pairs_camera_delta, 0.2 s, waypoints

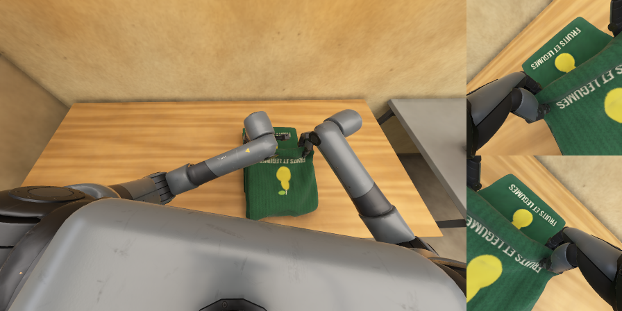R 294 -6 649, 1 77 64, -4 -64 77, 2, tips 14 45 123, 25 62 125, 6 65 124, -14 57 119. L 86 1 648, 1 78 63, 3 63 -78, 2, tips 17 -43 121, 25 -61 125, 6 -61 126, -13 -54 122. Base. Head 9 62. Camera 691, 0 -47 -88

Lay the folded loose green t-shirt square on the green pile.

R: position x=+0 y=-11 z=+9 rotation rx=-0.5 ry=+0.0 rz=+0.0 grip=-2 thumb thumb_x=+8 thumb_y=+37 thumb_z=-23 index index_x=-2 index_y=-23 index_z=-10 middle middle_x=+0 middle_y=-13 middle_z=-5 ring ring_x=+0 ring_y=-1 ring_z=-1 | L: position x=-1 y=-11 z=+9 rotation rx=-0.4 ry=+0.0 rz=+0.0 grip=-2 thumb thumb_x=+5 thumb_y=-31 thumb_z=-18 index index_x=-2 index_y=+25 index_z=-11 middle middle_x=+0 middle_y=+14 middle_z=-6 ring ring_x=+0 ring_y=+1 ring_z=-1 | base forward=+0 left=+0 turn_left=+0.0
